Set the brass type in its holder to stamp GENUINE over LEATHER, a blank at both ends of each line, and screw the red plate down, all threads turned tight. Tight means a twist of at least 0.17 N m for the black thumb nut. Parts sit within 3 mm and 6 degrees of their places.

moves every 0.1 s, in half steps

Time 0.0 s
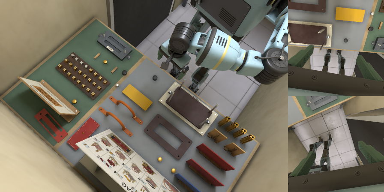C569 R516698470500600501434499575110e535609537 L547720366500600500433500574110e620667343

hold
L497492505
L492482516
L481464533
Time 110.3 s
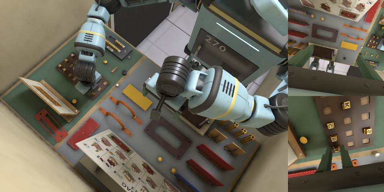C569 R462772359500600500564500577022e482696431 L529683312500600500422500563110e602647295

R500512500
R500516500
R500514500
R500510500
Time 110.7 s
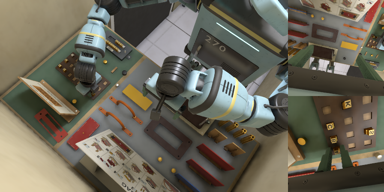C569 R462775359500600500564500577022e483697430 L529683312500600500422500563110e602647295

hold
hold
R500500500500500500478
hold
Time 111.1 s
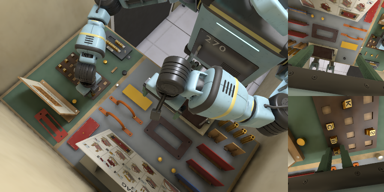C569 R462776359500600500564500577019e483697430 L529683312500600500422500563110e602647295

hold
hold
R501498498
R500484500e496486501
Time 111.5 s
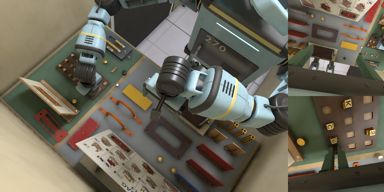C569 R462775359500600500564500577010e483697430 L529683312500600500422500563110e602647295

R501468502
R504460516
R512462532502500499500
R520476562
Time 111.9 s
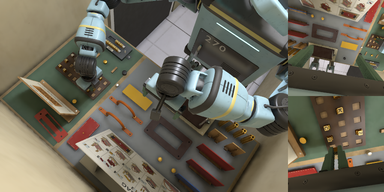C569 R464767364500600500564500577010e482693435 L529683312500600500422500563110e602647295

R527492587503500497500
R530500600
R532500601503500497500
R532500601505500497500
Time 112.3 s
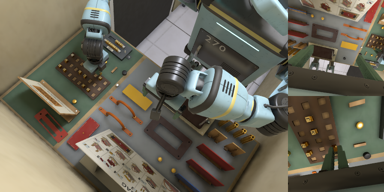C569 R471767386502600502564497577010e484688454 L529683312500600500422500563110e602647295

R532500601505500497500
R530500600503500497500
R531500602503500497500
R531500602503500497500
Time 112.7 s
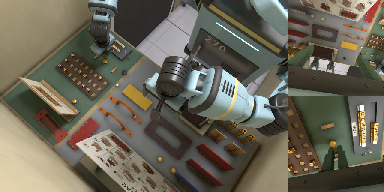C569 R478766409504600505564494577010e491679472 L529683312500600500422500563110e602647295

R532500601503500497500
R530500598505500497500
R529500596505500497500e544460550
R524504577503500497500
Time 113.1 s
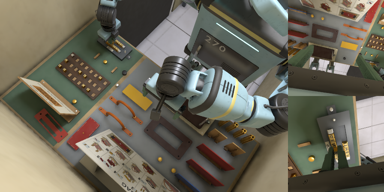C569 R484766430506600508564490576010e500669485 L529683312500600501422500563110e602648295

R516508552
R508516529
R503524511
R499518504
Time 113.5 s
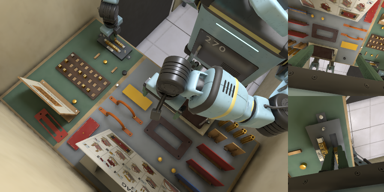C569 R486770436507599508564490576010e503666488 L529683312500600500422500563110e602648295

R500506500
hold
hold
R500504500
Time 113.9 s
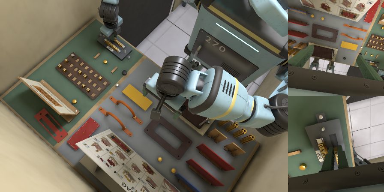C569 R486770436506600508564490576010e503666487 L530683312500600500422500563110e602648295

R501508498
R501508498
R500506500
R498504499
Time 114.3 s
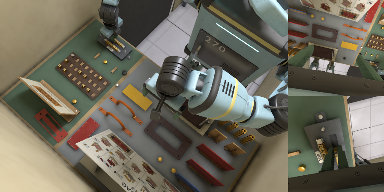C569 R486772436507599508564490576010e502667487 L529683312500600500422500563110e602648295

R499504498
R499504498497500503500
R501504498491500508500
R502504501489500509500
